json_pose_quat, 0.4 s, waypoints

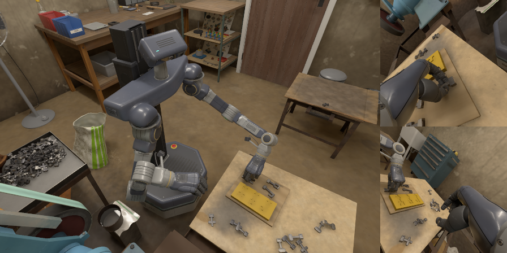R 386 -300 712, 41 22 -88, 79 40 47, 10, tips 15 29 125, 15 65 126, 6 44 74, -10 40 66, -21 39 60. L 519 20 470, -2 -7 -100, 19 98 -7, 5, tips 15 -43 122, 23 -63 126, 7 -63 125, -9 -40 59, -21 -38 54. Base. Camera 562 -681 1424, -36 64 -67, 88 48 -2
{"right": {"position": [0.386, -0.300, 0.712], "rotation": [0.124, 0.508, 0.827, 0.207], "gripper": 0.010, "thumb": [0.015, 0.029, 0.125], "index": [0.015, 0.065, 0.126], "middle": [0.006, 0.044, 0.074], "ring": [-0.010, 0.040, 0.066], "little": [-0.021, 0.039, 0.060]}, "left": {"position": [0.519, 0.020, 0.470], "rotation": [0.008, -0.094, -0.995, 0.034], "gripper": 0.005, "thumb": [0.015, -0.043, 0.122], "index": [0.023, -0.063, 0.126], "middle": [0.007, -0.063, 0.125], "ring": [-0.009, -0.040, 0.059], "little": [-0.021, -0.038, 0.054]}, "base": [0.000, 0.000, 0.000]}

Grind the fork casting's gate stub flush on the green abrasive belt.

{"right": {"index": [0.015, 0.066, 0.125]}, "left": {"position": [0.520, 0.020, 0.470], "gripper": 0.008, "thumb": [0.013, -0.029, 0.124], "index": [0.023, -0.062, 0.126], "middle": [0.008, -0.068, 0.124]}}
